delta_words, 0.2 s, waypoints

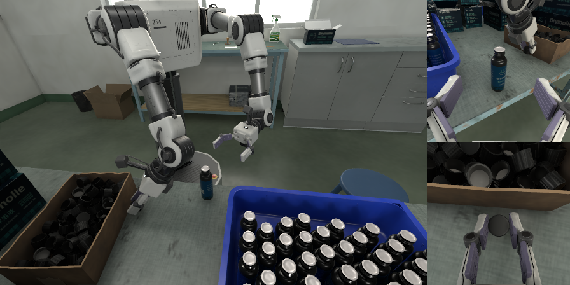R -236 444 357, -63 77 -7, -10 0 99, 29. L 29 375 493, -64 14 -76, -77 0 64, 96. Camera 489, -2 56 83, 100 4 0

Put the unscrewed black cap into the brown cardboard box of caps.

R right 7 up 38 away 1 tipaway 0 close 29 L right 0 tipaway 0
